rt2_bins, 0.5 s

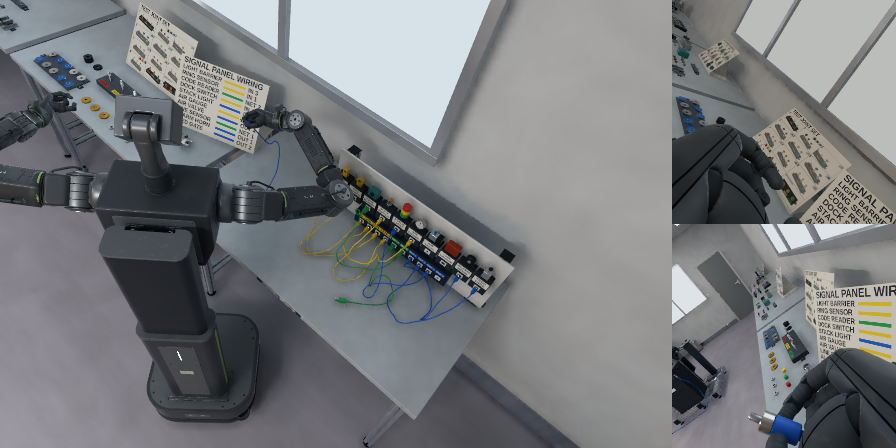R 490 -141 375, -36 89 -29, 93 33 -14, 3, tips 15 26 90, 16 46 93, 5 38 53, -8 36 47, -18 35 43. L 506 400 390, 56 -79 -26, -82 -57 0, 14, tips 14 -21 91, 14 -58 91, 5 -37 62, -8 -33 56, -18 -33 50. Base. Camera -676 -326 1390, 60 -10 -79, -1 -99 13

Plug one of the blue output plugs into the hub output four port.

0 114 119 206 135 129 106 255 128 128 128 128 128 128 128 128 128 128 128 128 128 128 128 128 128 128 128 128 128 210 128 128 128 128 128 128 128 128 128 128 128 128 128 128 128 128 128 128
